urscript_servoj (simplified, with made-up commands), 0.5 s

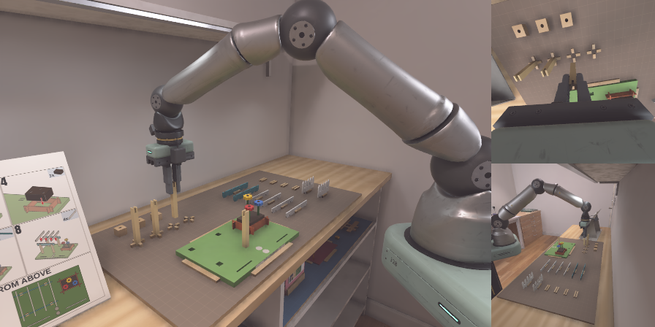R joints 15 47 -22 74 18 63 14, 596 -296 931, 0 0 -100, -80 -60 0, 11. Torso joints 502. Base. Camera 521 447 1202, -15 -95 -27, -99 15 0
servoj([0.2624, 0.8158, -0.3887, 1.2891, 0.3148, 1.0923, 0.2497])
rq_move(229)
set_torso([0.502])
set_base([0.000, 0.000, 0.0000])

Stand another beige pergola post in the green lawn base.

servoj([0.0575, 0.6825, -0.5206, 1.5744, 0.3812, 0.9895, 0.7706])
rq_move(255)
set_base([0.000, 0.000, 0.0001])
